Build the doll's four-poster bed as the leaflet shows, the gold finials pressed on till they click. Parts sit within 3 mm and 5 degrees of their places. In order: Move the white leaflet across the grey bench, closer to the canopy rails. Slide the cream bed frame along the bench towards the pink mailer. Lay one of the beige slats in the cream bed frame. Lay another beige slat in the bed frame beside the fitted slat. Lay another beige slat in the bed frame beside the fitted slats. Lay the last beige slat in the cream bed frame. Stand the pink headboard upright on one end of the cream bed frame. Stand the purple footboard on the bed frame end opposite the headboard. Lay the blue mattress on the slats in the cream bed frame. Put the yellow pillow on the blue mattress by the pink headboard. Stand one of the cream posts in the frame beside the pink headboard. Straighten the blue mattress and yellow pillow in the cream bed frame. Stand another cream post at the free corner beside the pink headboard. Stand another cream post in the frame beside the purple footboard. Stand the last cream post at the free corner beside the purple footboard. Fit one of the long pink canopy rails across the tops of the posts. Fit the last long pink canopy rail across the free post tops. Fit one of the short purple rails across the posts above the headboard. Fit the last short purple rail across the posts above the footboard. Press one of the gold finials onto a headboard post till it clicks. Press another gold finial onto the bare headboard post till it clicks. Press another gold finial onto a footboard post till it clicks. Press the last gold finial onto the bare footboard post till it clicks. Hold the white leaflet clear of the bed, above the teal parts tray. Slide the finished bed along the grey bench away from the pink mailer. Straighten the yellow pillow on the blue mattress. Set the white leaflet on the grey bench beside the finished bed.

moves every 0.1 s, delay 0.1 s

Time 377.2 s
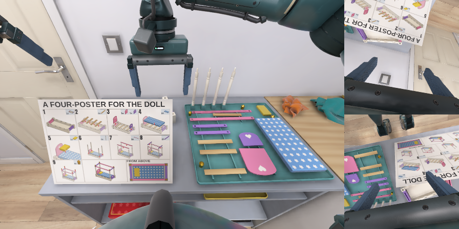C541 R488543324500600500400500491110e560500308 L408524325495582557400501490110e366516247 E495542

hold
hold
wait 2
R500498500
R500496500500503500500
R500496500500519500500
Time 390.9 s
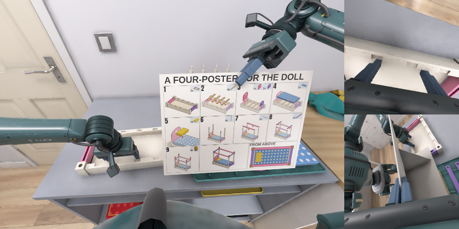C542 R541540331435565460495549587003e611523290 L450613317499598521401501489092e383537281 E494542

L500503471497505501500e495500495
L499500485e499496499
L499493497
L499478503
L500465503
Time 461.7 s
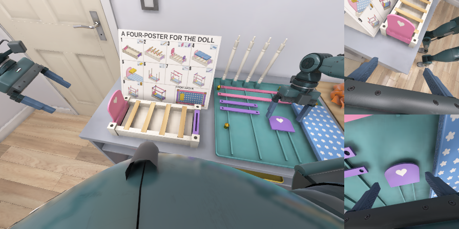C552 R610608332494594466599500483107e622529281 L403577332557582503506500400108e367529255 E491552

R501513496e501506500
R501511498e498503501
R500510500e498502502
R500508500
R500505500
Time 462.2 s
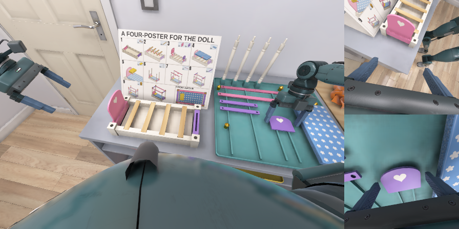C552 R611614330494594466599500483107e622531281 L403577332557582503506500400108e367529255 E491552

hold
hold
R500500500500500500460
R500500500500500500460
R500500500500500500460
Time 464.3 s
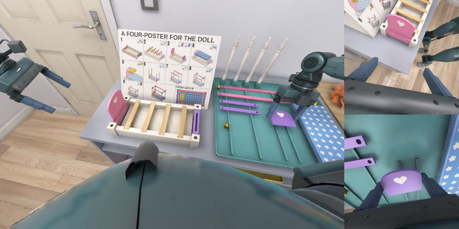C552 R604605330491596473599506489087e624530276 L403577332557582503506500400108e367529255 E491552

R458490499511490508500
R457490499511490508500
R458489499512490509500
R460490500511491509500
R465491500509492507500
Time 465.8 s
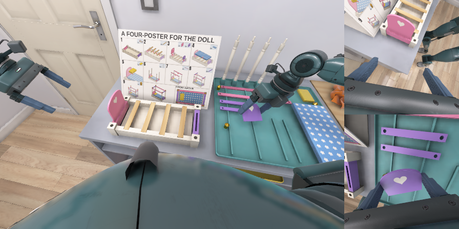C552 R572598333475597505595523520087e627531269 L403577332557582503506500400108e367529255 E491552

R503502531518504497500
R502500531519503498500
R500497531520502499500
R499494530520501500500
R496492528520499501500
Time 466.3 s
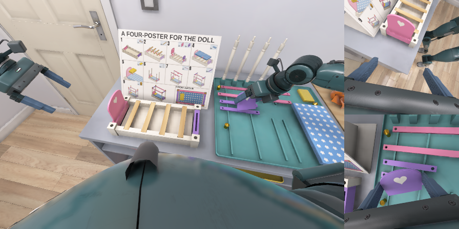C552 R573598350480590539597513520087e627532269 L403577332557582503506500400108e367529255 E491552

R493490526520497502500
R489487523519496502500
R486486520518495503500
R482485515518493504500
R480485511517491504500e501499500
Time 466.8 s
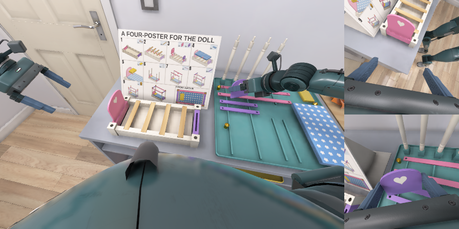C552 R566591363472568568594508532087e627533269 L403577332557582503506500400108e367529255 E491552

R478484507516489504500e501499500
R475484503515487505500e501500500
R474486497513486505500e500501499
R472487493511485505500
R472489488510484505500
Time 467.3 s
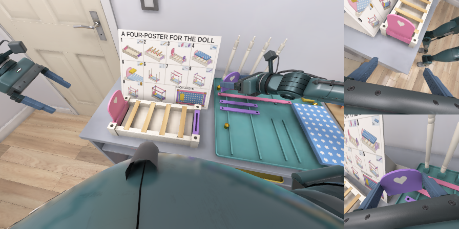C552 R553583363450546573584504555087e627533269 L403577332557582503506500400108e367529255 E491552

R472491484509484505500
R473494480508483504500
R473496476506482503500
R474498473505481502500
R475500470503480502500
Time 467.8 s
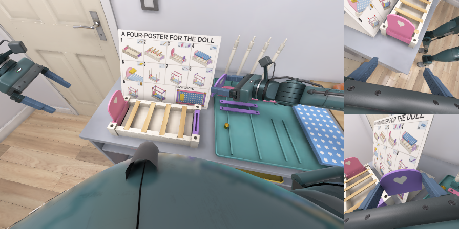C552 R540580354428533561565501576087e627533269 L403577332557582503506500400108e367529255 E491552

R478504467501480501500
R481506464501480500500
R484508463500480499500e499502499
R486510463499481499500e499504500
R488512466498483498500e499505502 Le499501500
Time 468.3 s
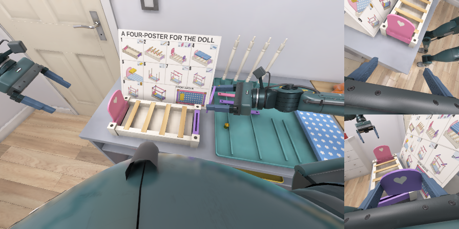C552 R530582335411532531533499594087e626532270 L403577332557582503506500400108e367529255 E491552

R489513473499486498500e497503505
R487517485499492499500e494504514
R484519497499497500500e491506520
R484518502e491506521
R487516503e492508516
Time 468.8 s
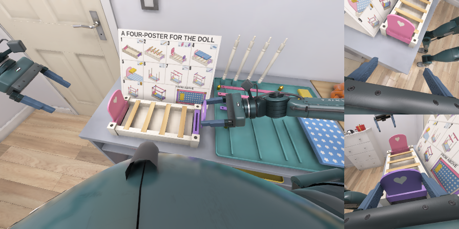C552 R522590326407534515517501599087e624534275 L403577332557582503506500400108e367529255 E491552

R493509502e497505507
R498503501e499502502
Re500500500
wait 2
R499501500
R498502500501500501500
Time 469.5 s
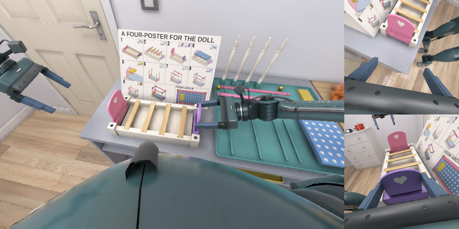C552 R520594327407534516517501599087e622537280 L403577332557582503506500400108e367529255 E491552

hold
R500501500
hold
hold
R500502500
R499504500
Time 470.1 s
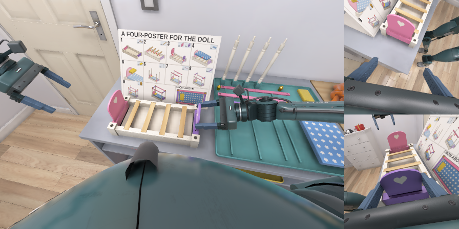C552 R519595327407533516517500599087e622538280 L403577332557582503506500400108e367529255 E491552

R499506500
R500506500
hold
hold
hold
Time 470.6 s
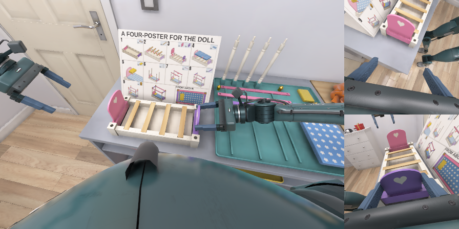C552 R519597327407533516517500599087e621539281 L403577332557582503506500400108e367529255 E491552

R500505500
R500511500
R499512500
R499510499
R500506499
R500503500
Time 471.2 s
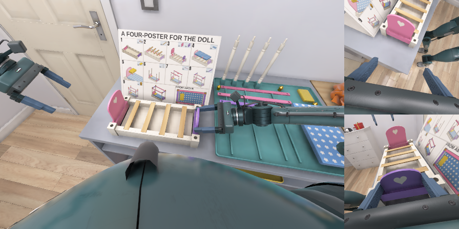C552 R519601327407533516517500599087e621541282 L403577332557582503506500400108e367529255 E491552

hold
hold
R499503500500500499515
hold
R499501500
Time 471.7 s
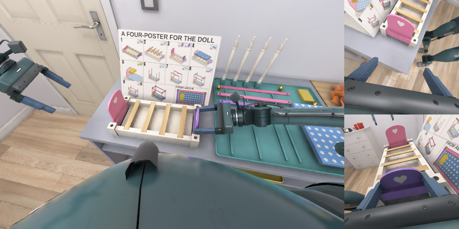C552 R519602327407533516517500598099e620541282 L403577332557582503506500400108e367529255 E491552

hold
hold
hold
R504493499 L501496496
R508484498 L501492491
R513473497 L502488482
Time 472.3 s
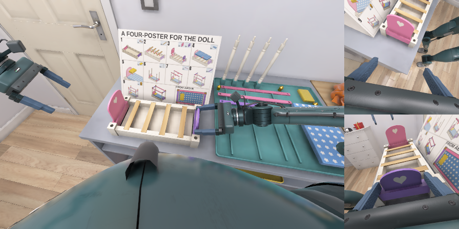C552 R520599327407533516517500599102e622539280 L403575330557582503506500400108e366529253 E491552

R516468497 L504488476
R513464499 L504489473
R508465499 L504489475
R504472499 L503490482
R501481500 L502492490
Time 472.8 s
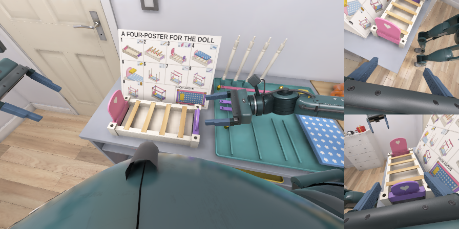C552 R526582326407533516517500599102e627533269 L405569318557582504506501400108e363528242 E491552

R500491501 L501495496
hold
hold
hold
B500500499
B497498490
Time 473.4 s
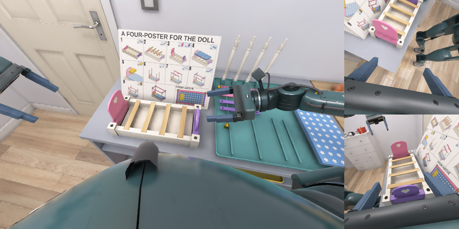C552 R526579326407533516517500599102e627533268 L405568317557582504506500400108e363528241 E491552

B492494473
B486489455
R502499499 B482486444
B480486440
B482487444
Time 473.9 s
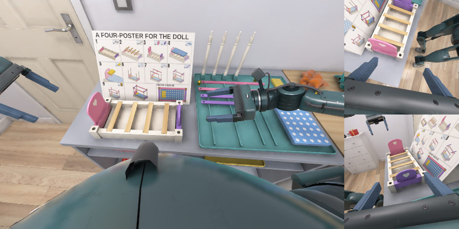C552 R526579326407533516517500599102e627533268 L405568317557582503506500400108e363528241 E491552

B486490456
B492493473
B497497488
L498501500500500500500 B501497490
B503494479
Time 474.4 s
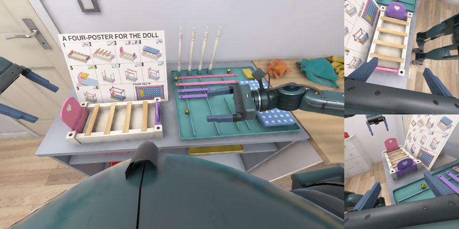C552 R526579326407533516517500599102e627533268 L405568317557582503506500400108e363528241 E491552

L501500501 B505489463
B505485450
B506481440
B506479433
B507478427
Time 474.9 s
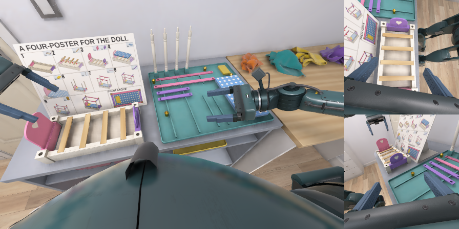C552 R526579326407533516517500599102e625533271 L405568317557582503506500400108e362528237 E491552

B507477424
R500500500 B507477424
B507478428
B507480433
B506482442
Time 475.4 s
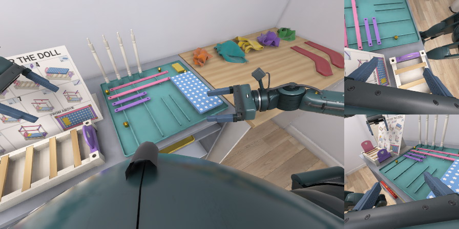C552 R526579326407533516517500599102e627533268 L405568317557582503506500400108e363528241 E491552

B505485452
B504489463
B502494477
B501497490
hold
